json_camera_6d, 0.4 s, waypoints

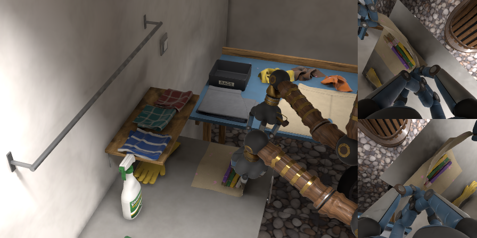R 329 93 1869, -25 88 40, -93 -33 15, 0, tips 0 -2 173, -26 0 109, 0 14 180, 16 0 140. L 257 211 1698, 1 48 88, 94 30 -18, 0, tips 0 1 172, -27 0 110, 0 -13 179, 15 0 140. Base. Camera 2206, -1 -81 -59
{"right": {"position": [0.329, 0.093, 1.869], "rotation": [-0.267, 0.335, -0.904, -0.932, -0.329, 0.154], "gripper": 0.000, "thumb": [0.000, -0.002, 0.173], "index": [-0.026, 0.000, 0.109], "middle": [0.000, 0.014, 0.180], "ring": [0.016, 0.000, 0.140]}, "left": {"position": [0.257, 0.211, 1.698], "rotation": [0.350, -0.824, 0.446, 0.937, 0.301, -0.179], "gripper": 0.000, "thumb": [0.000, 0.001, 0.172], "index": [-0.027, 0.000, 0.110], "middle": [0.000, -0.013, 0.179], "ring": [0.015, 0.000, 0.140]}, "base": [0.000, 0.000, 0.000]}

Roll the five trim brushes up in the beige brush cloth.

{"right": {"position": [0.313, 0.085, 1.869], "rotation": [-0.280, 0.345, -0.896, -0.939, -0.293, 0.180], "gripper": 0.000, "thumb": [0.000, -0.002, 0.173], "index": [-0.026, 0.000, 0.113], "middle": [0.000, 0.003, 0.174], "ring": [0.023, 0.000, 0.129]}, "left": {"position": [0.241, 0.205, 1.698], "rotation": [0.334, -0.824, 0.459, 0.941, 0.265, -0.209], "gripper": 0.000, "thumb": [0.000, 0.001, 0.172], "index": [-0.026, 0.000, 0.114], "middle": [0.000, -0.003, 0.174], "ring": [0.021, 0.000, 0.129]}, "base": [0.000, 0.000, 0.000]}
